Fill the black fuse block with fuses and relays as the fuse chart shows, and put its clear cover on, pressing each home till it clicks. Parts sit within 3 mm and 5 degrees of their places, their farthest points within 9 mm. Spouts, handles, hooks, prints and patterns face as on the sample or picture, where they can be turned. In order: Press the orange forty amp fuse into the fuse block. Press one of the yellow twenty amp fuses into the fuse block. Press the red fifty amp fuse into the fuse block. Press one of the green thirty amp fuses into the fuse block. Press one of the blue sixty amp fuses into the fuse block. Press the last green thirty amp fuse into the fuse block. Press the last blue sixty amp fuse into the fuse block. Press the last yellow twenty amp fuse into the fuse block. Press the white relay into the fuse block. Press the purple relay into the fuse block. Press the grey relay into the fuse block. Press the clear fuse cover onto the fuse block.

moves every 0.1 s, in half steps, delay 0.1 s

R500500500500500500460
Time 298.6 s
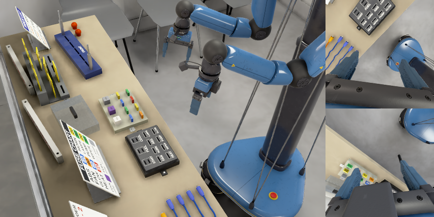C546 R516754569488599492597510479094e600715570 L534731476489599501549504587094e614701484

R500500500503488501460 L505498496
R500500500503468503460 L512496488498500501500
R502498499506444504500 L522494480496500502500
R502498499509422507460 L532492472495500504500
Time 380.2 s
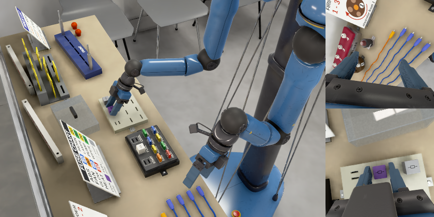C546 R444796527454586478456500590042e550744555 L526742405459587472558549565094e600744456

hold
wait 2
R502498499500500500492
R502480499
R500454500
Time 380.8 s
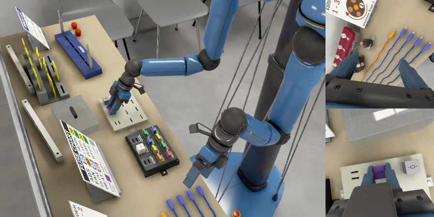C546 R445796527454586478456500590027e550744555 L526742405459587472558549565094e600744456

R505434491
R513426479
R529442455
R546466429
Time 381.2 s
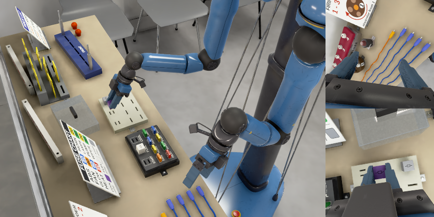C546 R446783525454586478456500590027e551744555 L526742405459587472558549565094e600744456

R556484416
R558494411
R556498412
R557500413
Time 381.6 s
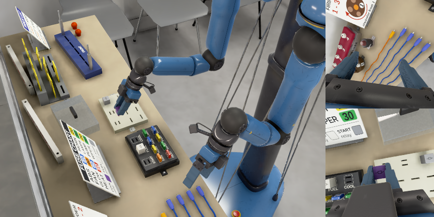C546 R458778508454586478457499590027e555744555 L526742404459587472558549565094e600744456

R554506417
R550514423
R538528445
R520540470
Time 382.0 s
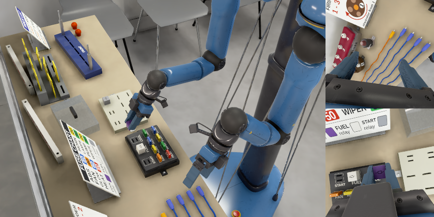C546 R470779489454586478457499590027e556744554 L526742405459587472558549565094e600744456

R508538488
R502526499
R501514502
hold
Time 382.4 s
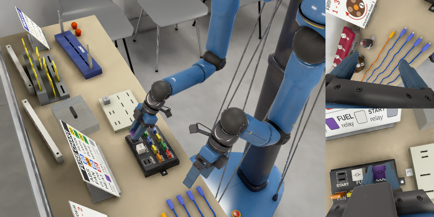C546 R472787485454586478456500590027e556744554 L526742405459587472558549565094e600744456

hold
R498504501
R498510501
R500514500
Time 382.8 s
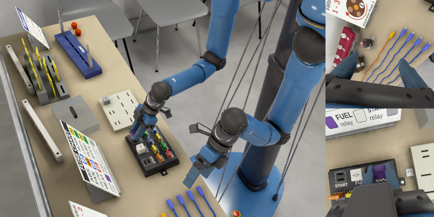C546 R472788485454586478456500590027e556744555 L526742404459587472558549565094e600744456

R500516500
R501522502
R501534502
R501538502
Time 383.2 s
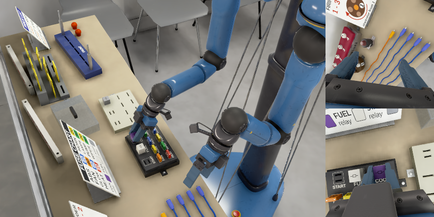C546 R472790485453585477456500590027e556744555 L526742405458586472558549565094e600744456

R501542502
hold
hold
hold
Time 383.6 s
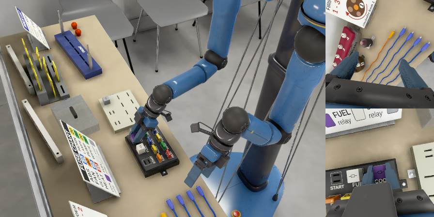C546 R472792485452584477456500590027e557744555 L527742405458586472557549565094e600744456

hold
R501514502
R501498502
R500494500
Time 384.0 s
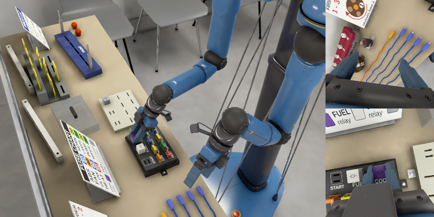C546 R472792485452585477456500590027e557744555 L526742405459586472558549565094e600744456

hold
hold
hold
R503498501
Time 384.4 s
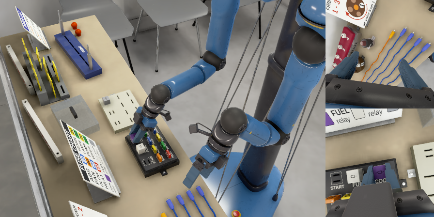C546 R472792485454586478456500590027e556744555 L526742404459587472558549565094e600744456

hold
R503498501
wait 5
R501498502500500500515
hold
hold
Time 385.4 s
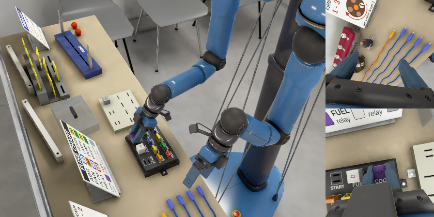C546 R472792485454586478456500590027e556744555 L526742404459587472558549565094e600744456

hold
hold
R502500499
hold
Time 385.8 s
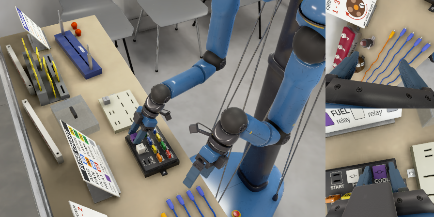C546 R472791486454586478456500590042e556744555 L526742405459586472558549565094e600744456

R500482500
R498452501
R489442515
R476452540
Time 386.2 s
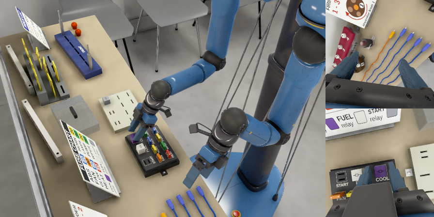C546 R472785486454586478456500590042e556744554 L526742404459587472558549565094e600744456

R462472565
R450492583499500503500
R443502593
R441504594
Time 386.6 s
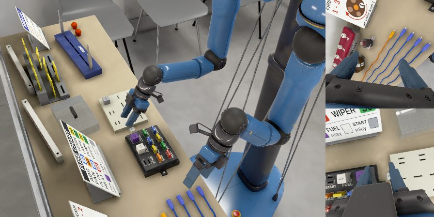C546 R463780501454586477456500590042e557744556 L526742405459587472558549565094e600744456

R443506593
R443506593
R441506594
R444508595501502502500
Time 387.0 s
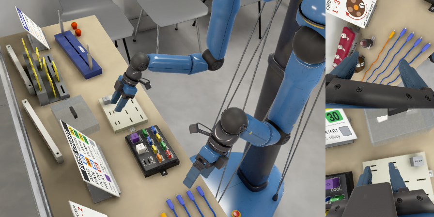C546 R450781522453585477456500590042e554744555 L526742404459587472558549565094e600744456

R446516589
R451528581
R465540558
R483552527
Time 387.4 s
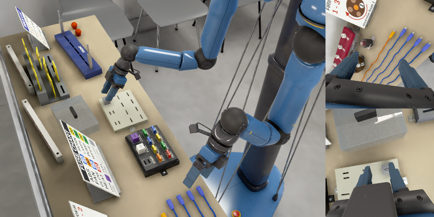C546 R438786541453585477456500590042e546743556 L526742405459587472558549565094e600744456

R496550506
R502534499
R502516499
hold
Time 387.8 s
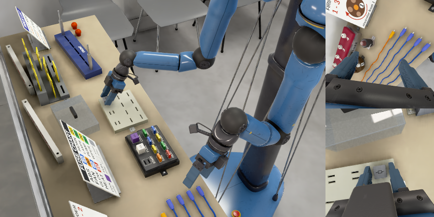C546 R437795543453585477456500590042e545743557 L526742404459587472558549565094e600744456

R500500500
hold
R500500500500500500478
hold
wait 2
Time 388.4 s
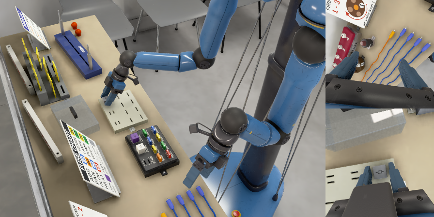C546 R437796543453585477456500590042e545743556 L526742405459587472558549565094e600744456

hold
hold
hold
R500484500
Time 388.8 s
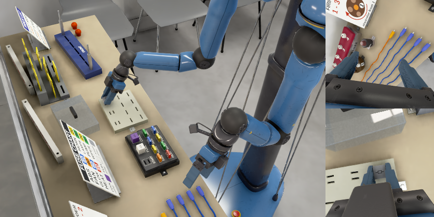C546 R437796543453585477456500590027e545743556 L526742405459587472558549565094e600744456

R500458500500500500492
R504438494
R512428482
R524438458
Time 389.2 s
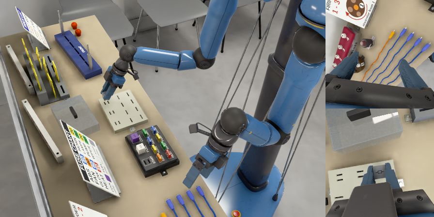C546 R438786542452585477457500590027e545743556 L526742405459587472558549565094e600744456

R538462430
R549484415
R553494409
R553498409
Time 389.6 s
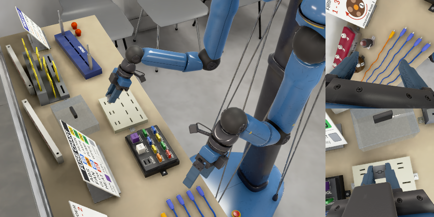C546 R447778526452585478457499590027e550744555 L526742405459587472558549565094e600744456

R551500409
R551500409
R551498409
R551498409
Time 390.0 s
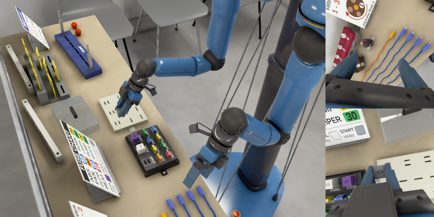C546 R458778506452585478457499590027e555744555 L526742405459587472558549565094e600744456

R551498409
R553500409
R553500409
R551498409
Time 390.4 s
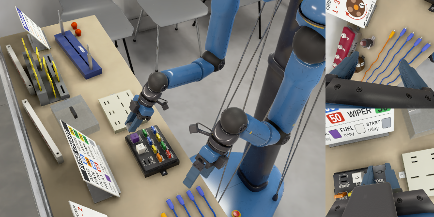C546 R470778485452585478457499590027e555744554 L526742405459587472558549565094e600744456

R551498409
R550504412
R546512418
R535524438
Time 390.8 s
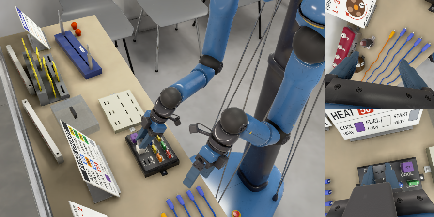C546 R481779465452585478457499590027e551743546 L526742405459587472558549565094e600744456

R520538466
R509540485
R503528497
R500514500
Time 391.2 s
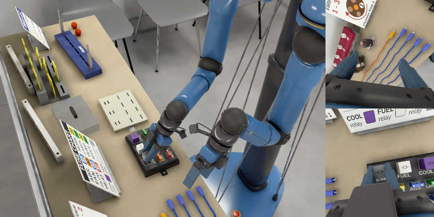C546 R485786458452585478457500590027e550743542 L526742404459587472558549565094e600744456

R501506502
hold
hold
hold
hold
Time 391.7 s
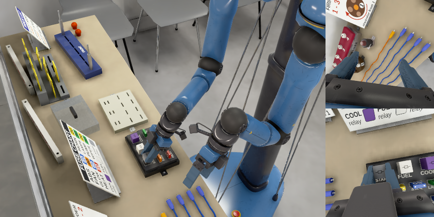C546 R486788459453585477456500590027e551743542 L526742405459587472558549565094e600744456

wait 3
R501504502
R501510502
R500514500
R500516500
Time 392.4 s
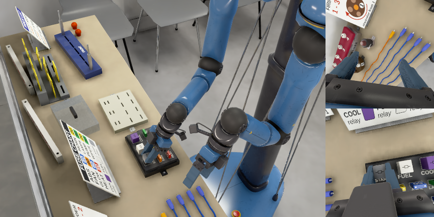C546 R485789459452585477457500590027e551743543 L526742405459587472558549565094e600744456

R501524502
R501534502
R501538502
R501542502
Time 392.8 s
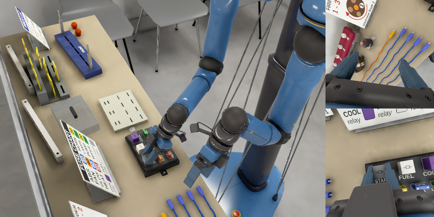C546 R485791458451584476457500590027e551743543 L527742405458586472558549565094e600744456

R499542503
hold
hold
hold
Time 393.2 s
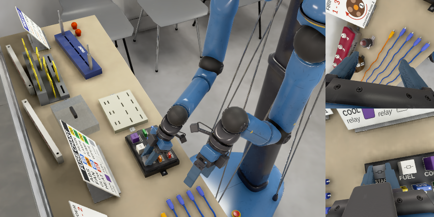C546 R485792458451584476456500590027e551743543 L527742405458586472558549565094e600744456

R500514504
R499498503
R501494502
hold
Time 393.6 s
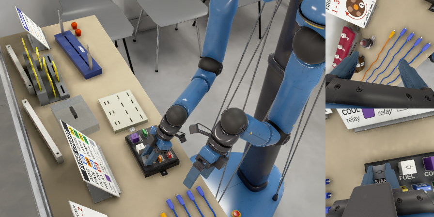C546 R485792458452585477456500590027e551743543 L526743404459587472558549566094e600744456

hold
hold
R501498502
hold
hold
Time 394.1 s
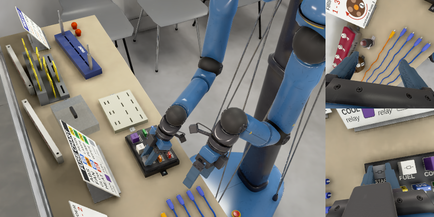C546 R485792458453585477456500590027e551743543 L526742404459587472558549565094e600744456

hold
R501498502
hold
hold
hold
R501498502500500500515
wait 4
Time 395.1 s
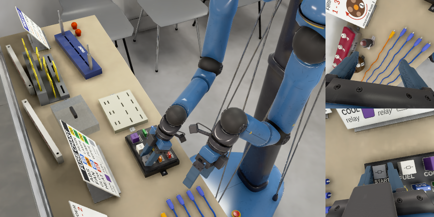C546 R485792458452585477456500590042e551743543 L526742404459587472558549565094e600744456

hold
hold
R500482500
R500452500500500500534
R489438511
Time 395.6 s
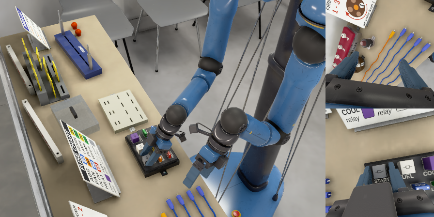C546 R485790459453585477456500590042e551743543 L526742404459587472558549565094e600744456

R473442524
R450462540500498500500
R429486553
R418500562500498500500
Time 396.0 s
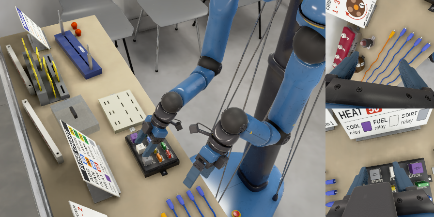C546 R479778464453585477456500590068e550743543 L526742404459586472558549565094e600744456

R416504565501498502500
R418504564499498503500
R418504564500496500500
R418502564500496500500
